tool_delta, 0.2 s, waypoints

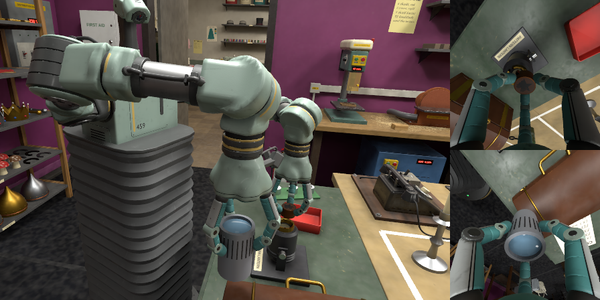R 31 298 394, 0 100 0, 26 0 -96, 51, tips 0 -33 146, 29 17 146, -29 17 146. L 184 395 660, 0 100 0, 34 -1 94, 34, tips 0 24 146, 21 -13 146, -22 -12 146. Base. Camera 566, 1 35 94, 100 -4 0

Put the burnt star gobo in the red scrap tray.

R500500499500500500485t500523491i468485484m531484484 L493552509500500502485t500495498i494503498m505504498 B500500500
